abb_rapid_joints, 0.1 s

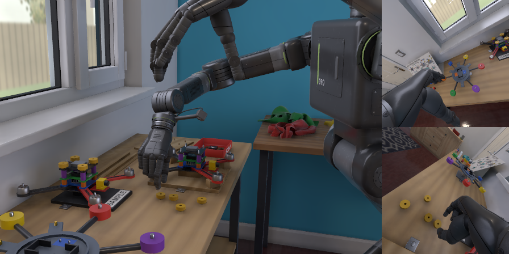R joints 74 28 -89 85 85 -45 -18, 504 -16 808, 0 0 -100, 33 94 0, 19, tips 15 22 124, 16 69 125, 6 44 74, -10 41 66, -21 39 59. L joints 96 75 -59 108 81 -90 30, 449 386 1136, 0 0 -100, -100 0 0, 96, tips 15 12 123, 21 -106 124, 4 -106 125, -13 -107 122, -28 -104 102. Torso joints 276. Camera 509 978 1194, -8 -97 -23, -100 8 2
T_ROB_R: MoveAbsJ [73.9,28.4,-88.8,84.8,84.9,-44.9,-18.3], vmax, fine, tool0;
T_ROB_R: g_MoveTo 19.4;
T_ROB_R: Set_thumb [15.3,21.8,123.9];
T_ROB_R: Set_index [15.5,68.8,124.9];
T_ROB_R: Set_middle [6.3,43.5,73.6];
T_ROB_R: Set_ring [-9.8,40.7,65.7];
T_ROB_R: Set_little [-21.4,39.2,58.9];
T_ROB_L: MoveAbsJ [96.1,74.9,-59.3,107.6,81.3,-90.4,30.3], vmax, fine, tool0;
T_ROB_L: g_MoveTo 96.0;
T_ROB_L: Set_thumb [15.1,12.0,123.1];
T_ROB_L: Set_index [21.1,-105.7,124.2];
T_ROB_L: Set_middle [4.0,-106.2,125.3];
T_ROB_L: Set_ring [-12.5,-106.9,121.6];
T_ROB_L: Set_little [-28.1,-104.4,102.2];
Set_torso [276.1];

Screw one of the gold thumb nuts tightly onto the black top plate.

T_ROB_R: MoveAbsJ [73.6,28.4,-88.8,84.7,84.7,-44.5,-18.4], vmax, fine, tool0;
T_ROB_R: g_MoveTo 22.5;
T_ROB_R: Set_thumb [15.2,20.5,124.3];
T_ROB_R: Set_index [15.2,72.3,124.5];
T_ROB_R: Set_middle [6.2,43.8,75.0];
T_ROB_R: Set_ring [-9.8,39.7,66.2];
T_ROB_R: Set_little [-20.6,39.2,59.4];
T_ROB_L: MoveAbsJ [96.1,75.0,-59.3,107.6,81.3,-90.4,30.3], vmax, fine, tool0;
